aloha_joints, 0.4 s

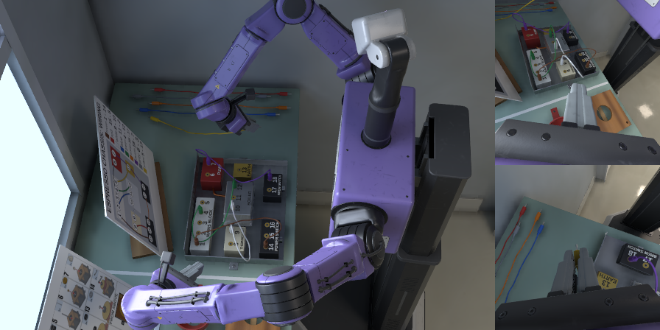R joints 139 11 27 107 117 96 155, 375 -203 162, -47 -35 -81, -60 80 0, 9. L joints 148 43 1 93 38 -105 84, 427 292 237, -35 -74 -57, -91 42 0, 0. Torso joints 702. Base. Camera 164 906 1624, 11 -55 -83, -99 -15 -3
[2.586, 0.754, 0.025, 1.624, 0.657, -1.826, 1.472, 0.00, 2.423, 0.192, 0.466, 1.872, 2.049, 1.668, 2.713, 0.10, 0.702, 0.000, 0.000, 0.000]

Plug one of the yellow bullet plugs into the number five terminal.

[2.584, 0.754, 0.026, 1.624, 0.656, -1.823, 1.470, 0.01, 2.526, 0.238, 0.679, 1.941, 2.019, 1.421, 2.641, 0.01, 0.703, 0.000, 0.000, 0.000]
